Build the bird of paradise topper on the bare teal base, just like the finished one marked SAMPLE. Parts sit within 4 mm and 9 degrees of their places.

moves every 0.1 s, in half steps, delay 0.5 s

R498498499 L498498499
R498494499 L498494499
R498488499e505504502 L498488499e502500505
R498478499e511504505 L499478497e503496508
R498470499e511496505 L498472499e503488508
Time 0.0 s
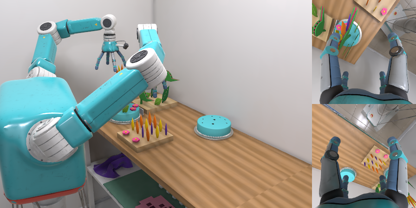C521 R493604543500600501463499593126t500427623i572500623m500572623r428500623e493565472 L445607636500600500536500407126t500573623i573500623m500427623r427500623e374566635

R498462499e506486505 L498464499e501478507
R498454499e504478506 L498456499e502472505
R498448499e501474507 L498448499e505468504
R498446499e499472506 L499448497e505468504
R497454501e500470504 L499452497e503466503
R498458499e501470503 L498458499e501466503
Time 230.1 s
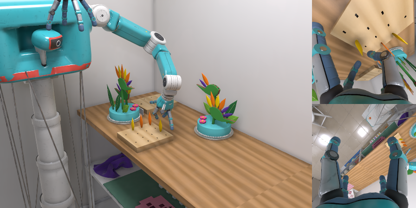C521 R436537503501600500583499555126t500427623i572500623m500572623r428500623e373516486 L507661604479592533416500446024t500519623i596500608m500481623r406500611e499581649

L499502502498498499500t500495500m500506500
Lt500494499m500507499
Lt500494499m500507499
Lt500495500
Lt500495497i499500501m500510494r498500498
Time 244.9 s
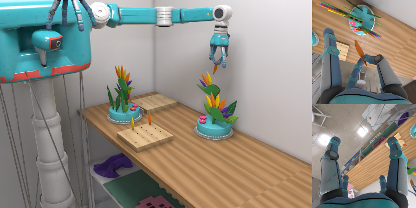C521 R436537503501600500583499555126t500427623i572500623m500572623r428500623e373516486 L574592604499600497597502523000t500506622i584500618m500495623r424500621e511548642

L500532504
L498510504
hold
hold
hold
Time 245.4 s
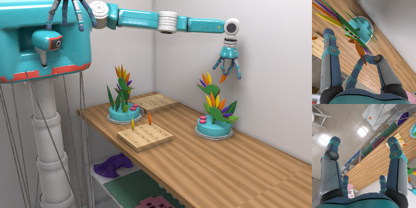C521 R436537503501600500583499555126t500427623i572500623m500572623r428500623e373516486 L586608609500600504583498555000t500506622i584500618m500495623r424500621e515552623

hold
hold
L497496503499502502500
L496500505
L496506505
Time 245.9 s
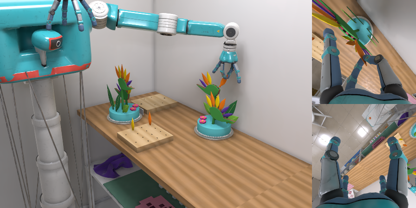C521 R436537503501600500583499555126t500427623i572500623m500572623r428500623e373516486 L586611610501600505583497556000t500506622i584500618m500495623r424500621e514554622

L495512506
L493514510498500499500
L492514512
L494506508
L498500504
hold
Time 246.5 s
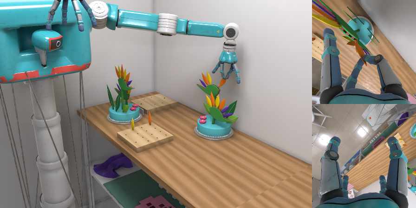C521 R436537503501600500583499555126t500427623i572500623m500572623r428500623e373516486 L585612610500600504584498555000t500506622i584500618m500495623r424500621e514555623

hold
hold
hold
hold
hold
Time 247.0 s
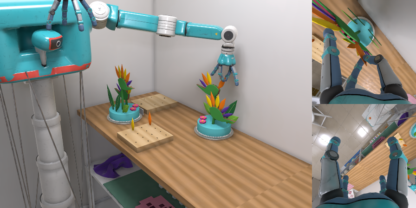C521 R436537503501600500583499555126t500427623i572500623m500572623r428500623e373516486 L584615612500600504584498555000t500506622i584500618m500495623r424500621e514557627

L499498502t500488492m500517489r501500501
L498500504t500496498m500506497r501500500
Lt500501500i501500500m500499500r500500499
Lt500502500m500498500r499500500
Lt500503499m500497499r499500500
L501492498t500504499m500496499
L505476489t500510500i506500496m500489500r491500495
L508458482i509500494r488500493
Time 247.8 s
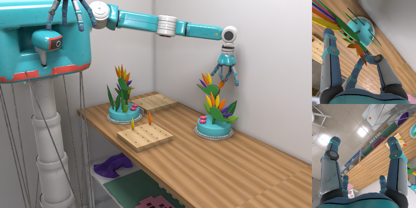C521 R436537503501600500583499555126t500427623i572500623m500572623r428500623e373516486 L584616612500600504584498555000t500506622i584500618m500494623r424500621e514557627

L506438483500502500500t500506501r489500493
L499428488500506500500r490500493
L479454488500520500500i503500497r492500495
L458488481498534499500i503500497e489518572
L445510475498542499500r496500497
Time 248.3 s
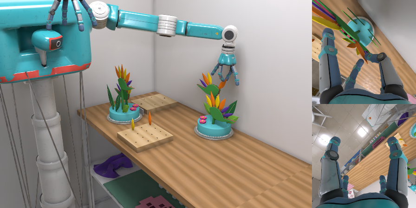C521 R436537503501600500583499555126t500427623i572500623m500572623r428500623e373516486 L585614611500600504584498555010t500512622i585500617m500489622r422500621e514556625

L436522467498550499500i504500497
L426532460499558502500r498500498
L421536457499560502500i503500497
L421538457497562501500i503500497r499500499
L422538460497562501500i503500497
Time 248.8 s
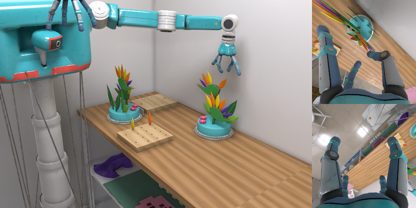C521 R436537503501600500583499555126t500427623i572500623m500572623r428500623e373516486 L581603606501600504591497542024t500518623i590500613m500481623r406500611e514552632

L423538461497562501500i503500497
L424538465497560501500
L421538471497560501500
L422538478497562501500
L423538485500562500500
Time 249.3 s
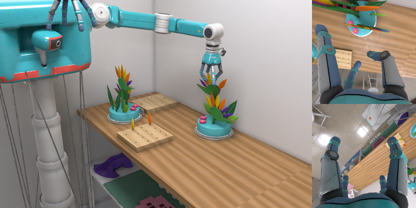C521 R436537503501600500583499555126t500427623i572500623m500572623r428500623e373516486 L561612595502600503600498490024t500519623i592500612m500481623r404500609e510556645

L423538491500560500500
L423538496497560501500
L423538505499560502500
L424538512500562500500
L424538518500562500500
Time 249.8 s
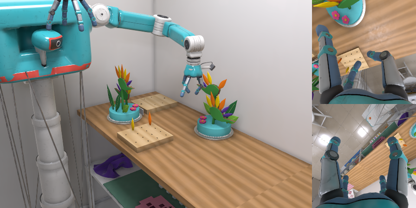C521 R436537503501600500583499555126t500427623i572500623m500572623r428500623e373516486 L540623586503600501578498437024t500519623i591500613m500481623r404500608e507559650

L421540523500560500500
L422540531499560502500
L423540535499560502500
L423538540500562500500
L423538544500562500500
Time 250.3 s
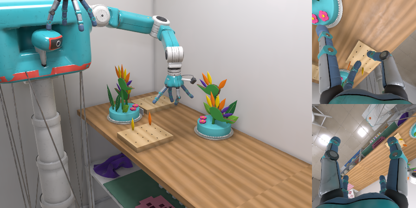C521 R436537503501600500583499555126t500427623i572500623m500572623r428500623e373516486 L519635585502600500530499405024t500519623i591500613m500481623r404500608e505562654

L422540546500560500500
L422540546500560500500
L423540544500560500500
L427536544500558500500
L440530534499548502500
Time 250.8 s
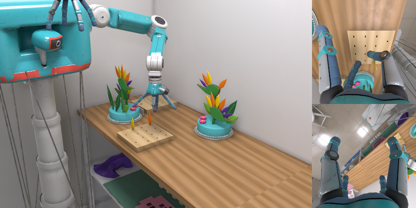C521 R436537503501600500583499555126t500427623i572500623m500572623r428500623e373516486 L498646593501600499473500404024t500519623i591500613m500481623r404500608e501563660

L458520525502534501500
L478510514502516501500
L491502505500504500500
hold
L500496500
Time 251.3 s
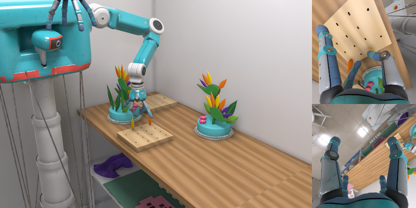C521 R436537503501600500583499555126t500427623i572500623m500572623r428500623e373516486 L477657605501600498426500433024t500519623i591500613m500481623r404500608e497567665

hold
hold
hold
hold
L500502500i505500496m500501500
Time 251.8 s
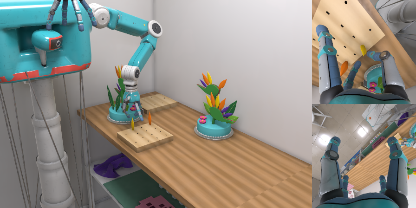C521 R436537503501600500583499555126t500427623i572500623m500572623r428500623e373516486 L471660609500600499416499446024t500519623i591500613m500481623r404500608e495569666

L500516500t500495500m500505500
L498530499
L500530500t500495500m500505500
L498524499t500495500m500505500
L498512499t500495500m500505500
Lt500495500m500505500
L499498502t500495500m500506500
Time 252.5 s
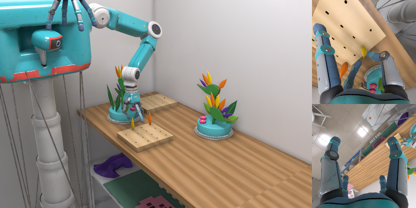C521 R436537503501600500583499555126t500427623i572500623m500572623r428500623e373516486 L472663608500600499416500445020t500516623i595500610m500483623r404500608e495570666

Lt500495500m500506500
Lt500495500m500506500
Lt500497498m500506497r501500501
Lt500491493i498500502m500515489r504500504
L499496502t500485489i495500504m500523482r505500504
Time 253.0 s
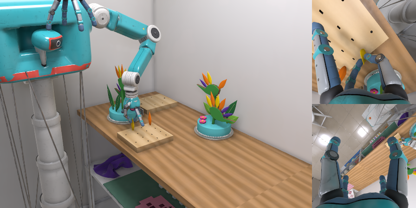C521 R436537503501600500583499555126t500427623i572500623m500572623r428500623e373516486 L472667608500600499416500446005t500509623i596500609m500490623r404500608e493575665

L500484500t500484488i493500506m500523482r505500504
L502470501m500522484r505500504
L502460501t500485490i495500504r505500504
L499456502i495500504r505500504
L497470501r506500504
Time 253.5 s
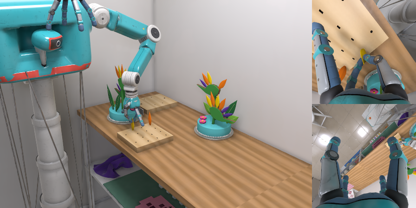C521 R436537503501600500583499555126t500427623i572500623m500572623r428500623e373516486 L472667608500600499416500446000t500506623i595500610m500494623r405500610e493575665

hold
L500498500
Li499500501r503500502
Lr504500502
hold
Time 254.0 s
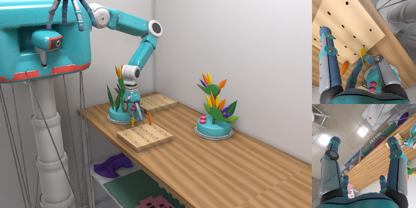C521 R436537503501600500583499555126t500427623i572500623m500572623r428500623e373516486 L472659608500600499416500446000t500505622i587500616m500494623r413500616e495569666

hold
L525484503502500501500r502500501
L555470505504500502500r503500501
L581458506505500502500
L593450507505500504500
L599446510505500504500r502500501
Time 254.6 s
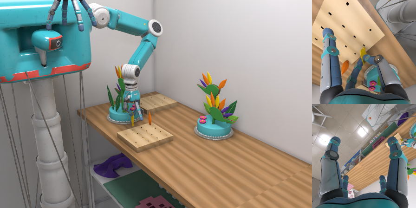C521 R436537503501600500583499555126t500427623i572500623m500572623r428500623e373516486 L472659608500600499416500446000t500505622i584500618m500494623r420500620e496568666

L600446508505500502500
L597446509507500503500
L599446510507500503500
L599446510507500503500
L597446509506500505500
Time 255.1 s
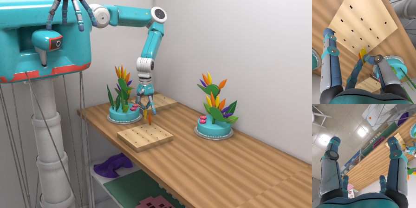C521 R436537503501600500583499555126t500427623i572500623m500572623r428500623e373516486 L490649610498600503416500446000t500505622i584500618m500494623r423500621e501553664

L597448509505500504500
L599448510505500502500
L597448509507502503500
L596448511507502503500
L597450509507500503500
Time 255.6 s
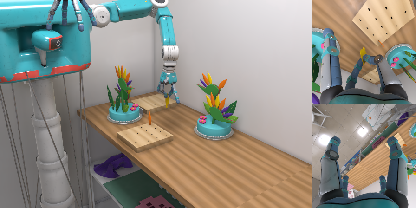C521 R436537503501600500583499555126t500427623i572500623m500572623r428500623e373516486 L517635612496599510416502445000t500505622i584500618m500494622r425500622e503536660

L599450510507500503500
L599450510507500503500
L596450511505500502500
L584456509506500501500
L574462507506500501500
